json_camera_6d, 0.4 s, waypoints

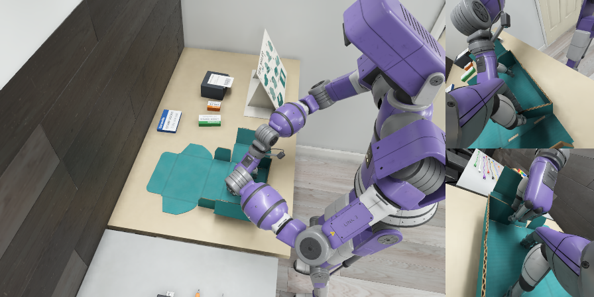R 85 140 1373, -4 66 75, -75 48 -46, 96, tips 15 -12 122, 21 106 124, 4 106 125, -12 107 122. L 77 198 1275, -7 80 60, -24 57 -79, 0, tips 14 -37 125, 17 -52 124, 7 -45 63, -10 -42 56. Base. Camera 1147, 1 -65 -76
{"right": {"position": [0.085, 0.140, 1.373], "rotation": [0.664, 0.579, -0.472, -0.746, 0.479, -0.463], "gripper": 0.096, "thumb": [0.015, -0.012, 0.122], "index": [0.021, 0.106, 0.124], "middle": [0.004, 0.106, 0.125], "ring": [-0.012, 0.107, 0.122]}, "left": {"position": [0.077, 0.198, 1.275], "rotation": [0.967, 0.199, -0.157, -0.244, 0.569, -0.785], "gripper": 0.000, "thumb": [0.014, -0.037, 0.125], "index": [0.017, -0.052, 0.124], "middle": [0.007, -0.045, 0.063], "ring": [-0.010, -0.042, 0.056]}, "base": [0.000, 0.000, 0.000]}

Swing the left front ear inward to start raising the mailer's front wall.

{"right": {"position": [0.090, 0.146, 1.384], "rotation": [0.663, 0.576, -0.479, -0.749, 0.497, -0.439], "gripper": 0.087, "thumb": [0.016, -0.008, 0.123], "index": [0.020, 0.107, 0.124], "middle": [0.005, 0.094, 0.127], "ring": [-0.012, 0.106, 0.121]}, "left": {"position": [0.076, 0.199, 1.276], "rotation": [0.968, 0.199, -0.155, -0.243, 0.569, -0.785], "gripper": 0.005, "thumb": [0.014, -0.031, 0.125], "index": [0.015, -0.061, 0.125], "middle": [0.007, -0.043, 0.066], "ring": [-0.010, -0.041, 0.060]}, "base": [0.000, 0.000, 0.000]}
